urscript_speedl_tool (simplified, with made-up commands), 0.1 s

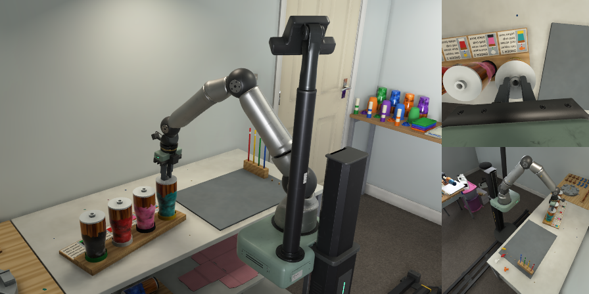R -202 773 1577, -11 99 9, 63 0 77, 21. Base. Camera 986, 1 38 93, 100 -2 0

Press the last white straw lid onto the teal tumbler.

speedl(in_tool([-0.005, 0.000, 0.039, 0.00, 0.00, 0.00]), a=5)
rq_move(210)
set_base([0.000, 0.000, 0.00])
